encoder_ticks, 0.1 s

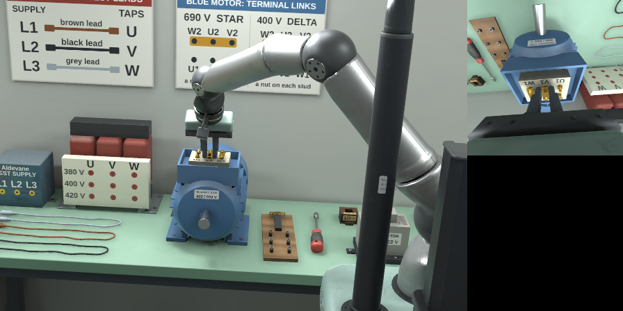R joints -88 35 -40 88 2 49 54, 410 488 238, 43 1 -90, -1 100 0, 14. Torso joints 513. Camera -1182 352 800, 94 5 -34, 6 -100 4
1050,2451,1593,3046,2066,2600,2668,14,513

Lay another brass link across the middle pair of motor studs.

1051,2451,1593,3046,2067,2601,2667,28,513
